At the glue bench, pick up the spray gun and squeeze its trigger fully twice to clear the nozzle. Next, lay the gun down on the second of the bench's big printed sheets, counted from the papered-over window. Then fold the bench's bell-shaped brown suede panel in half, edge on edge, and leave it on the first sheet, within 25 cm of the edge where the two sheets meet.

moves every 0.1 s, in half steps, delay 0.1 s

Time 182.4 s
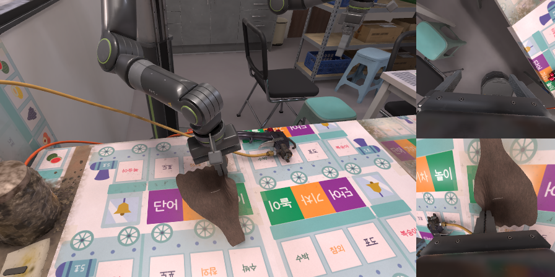C541 R505613347528596506406529479003e439555395 L620575461500600500441500419110e568540509

R451492493507500463500
R448502491507500465500
R446512491508500467500
R448522491506500471500
R455528492505500477500
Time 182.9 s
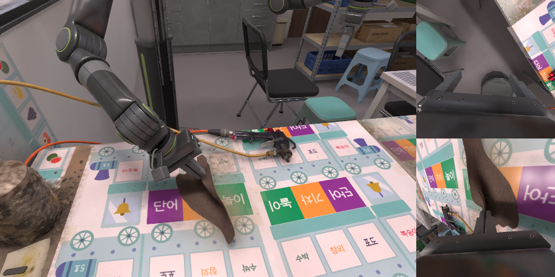C541 R491613344557581513421559482003e417551393 L620575461500600500441500419110e568540508

R463528493504500483500
R471524496
R480518501500500498500
R490508503
hold
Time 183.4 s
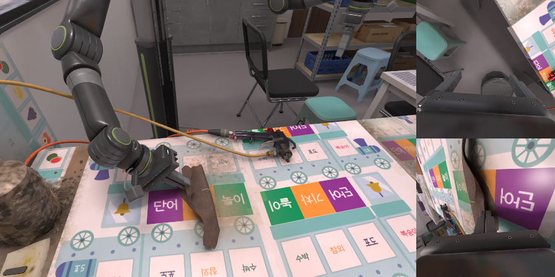C541 R483620342565574514427567484003e415550393 L620575461500600500441500419110e568540508

hold
hold
hold
hold
hold
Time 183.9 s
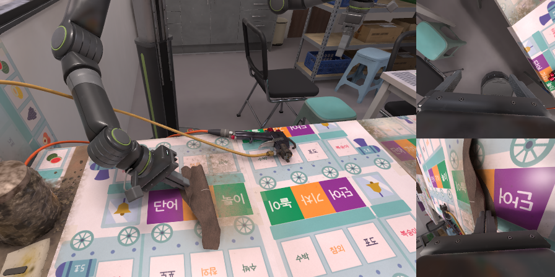C541 R483620342565575514427567484003e415550393 L620575461500600500441500419110e568540508

hold
hold
hold
hold
hold
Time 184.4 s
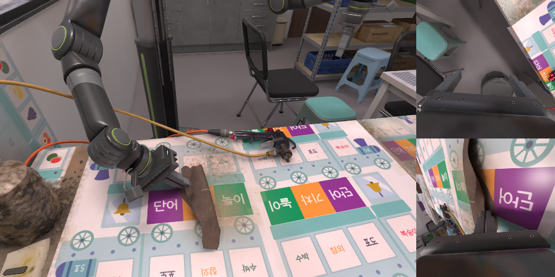C541 R483620342565575515427567484003e415550393 L620575461500600500441500419110e568540508

hold
hold
hold
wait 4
R496498501
R494498501500500500523
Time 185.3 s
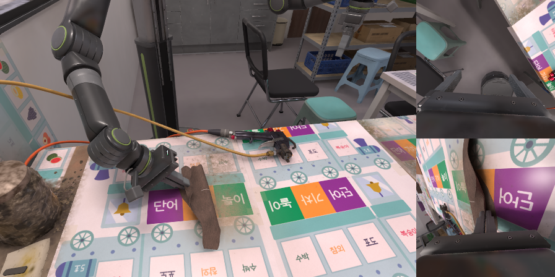C541 R483620342565575515427567484003e415550393 L620575461500600500441500419110e568540508

R498494502
R505490503
R509486505
R509488505
R506492503
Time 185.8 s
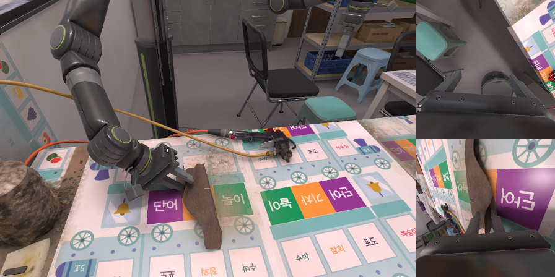C541 R483619342565575515427567484026e414550393 L620575461500600500441500419110e568540508

hold
R496496503498500502500
R490494501499500506500
R482490498498500512500
R475484497495500519500
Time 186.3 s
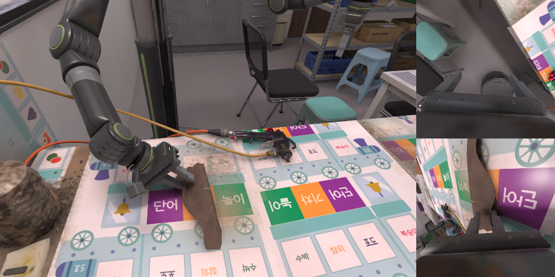C541 R483618342563576514426565483026e414549393 L620575461500600500441500419110e568540508

R471480496493500525500
R471480498494500529497
R480482501492500533500
R497482505492500533500
R513484506492500533500
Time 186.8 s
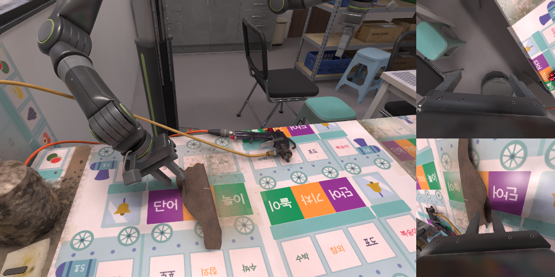C541 R476614340543590509412544480026e409547392 L620575461500600500441500419110e568540508

R523488509492500533493
R530486510492500531500
R528486512494500531500
R524486511494500527500
R519488507495500523497
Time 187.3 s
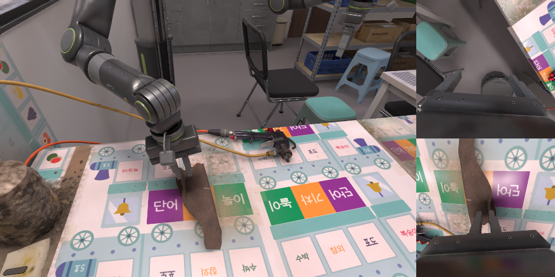C541 R483610342513599503403514479016e422551392 L621575461500600500441500419110e568540508

R511492507496500517500
R507494505497500508500
R503496506499498504500
hold
R498498502500500500500
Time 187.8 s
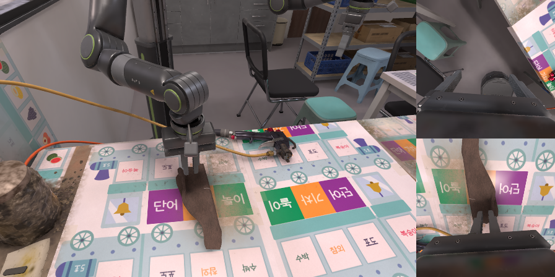C541 R486609343500600500402500478013e431553393 L620575461500600500441500419110e568540508

hold
R500500502
R505508505
R507520509
R512536513
R514548514500500500506
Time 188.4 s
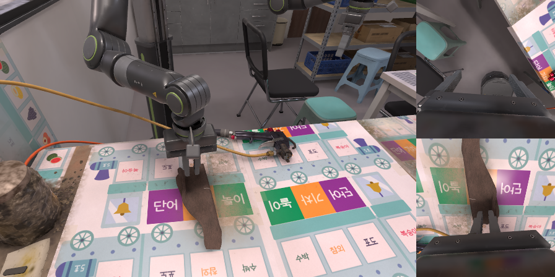C541 R487611344500600500402500478013e432554394 L620575461500600500441500419110e568540508

R507544509
R496532503500500498525
R488518500
R480508499498500500525
R477502497
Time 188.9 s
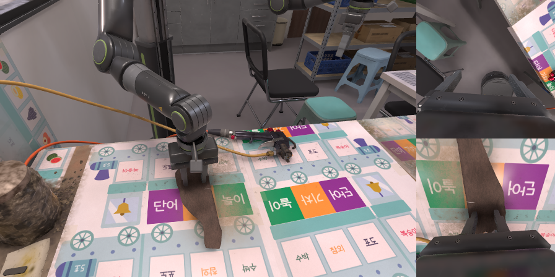C541 R487622345500600500402500478038e435557397 L621575461500600500441500419110e568540508

R478502499500500500508
R486504500
R494500499500500500490
R500480498
R507460491498500500490
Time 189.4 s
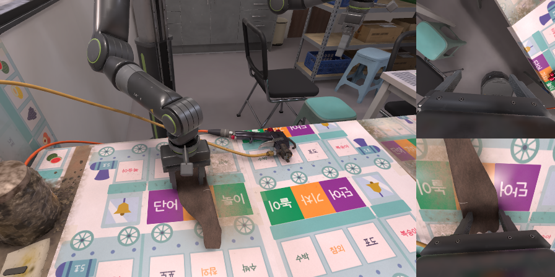C541 R483623344500600500402500478060e432556397 L620575461500600500441500419110e568540508

R521452465490500497500
R538456438481500495500
R547468417473500496463
R550480406471500494460
R548490411473500494460
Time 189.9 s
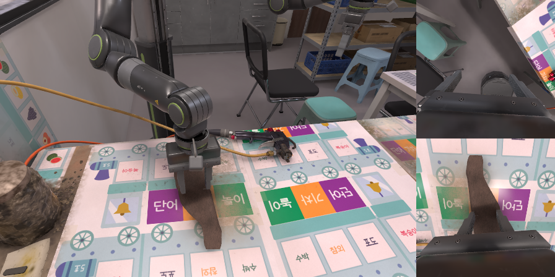C541 R490613331503599487402500478050e438552391 L620575461500600500441500419110e568540508

R540500422475500495460
R525522450483500496500
R513542476492500497466
R505542493
R500530500
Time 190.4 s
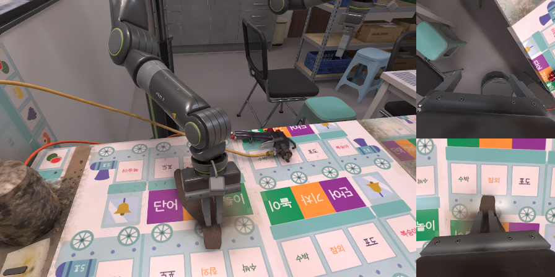C541 R500617313507595471402500478009e452547386 L620575461500600500441500419110e568540509

R501520504
R499514504
R499506504
hold
hold
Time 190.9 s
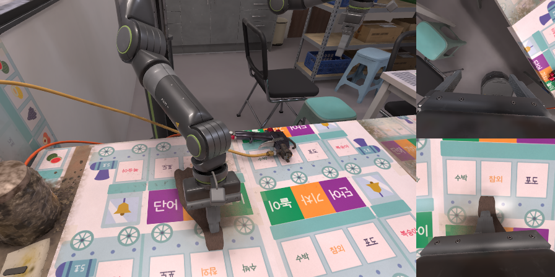C541 R500622312507595470402500478000e456546386 L620575461500600500441500419110e568540509

R497498506
R495486509
R492462513
R489442522500500500517
R479432539502500502500
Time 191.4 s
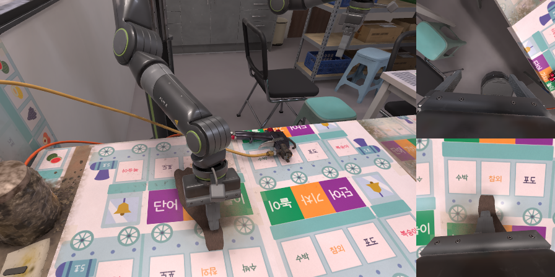C541 R500619313507595470402500478000e452548387 L621575460500600500441500419110e568540508

R471432554506500501540
R463440566508500501540
R461448572510500503540
R465458567510500503530
R471466554508500503521
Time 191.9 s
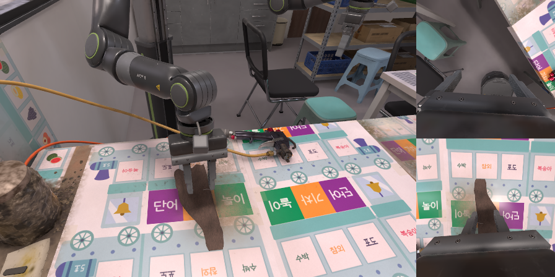C541 R492602328506597475402500478045e433552391 L620575461500600500441500419110e568540509

R479476539506500501500
R487484524
R494492513
hold
hold
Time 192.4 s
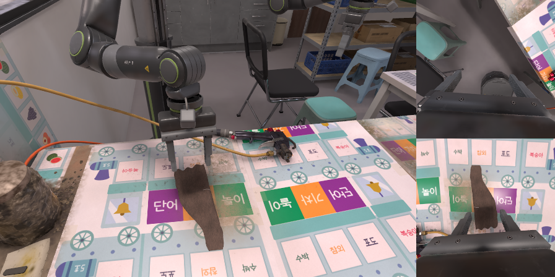C541 R487597337505598479402500478066e425552392 L620575461500600500441500419110e568540508

hold
hold
hold
hold
hold
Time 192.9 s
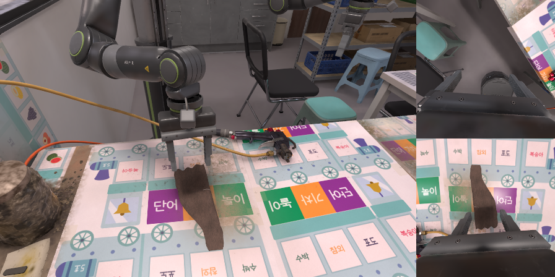C541 R487597337505598479402500478066e425552392 L620575461500600500441500419110e568540508

hold
hold
hold
hold
hold
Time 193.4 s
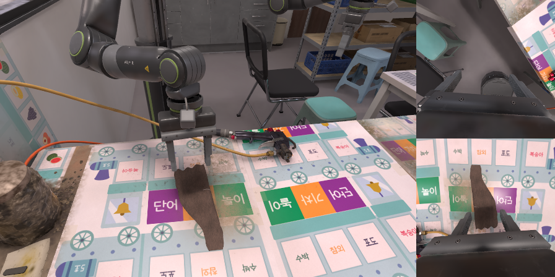C541 R487597337505598479402500478066e425552392 L620575461500600500441500419110e568540508

done
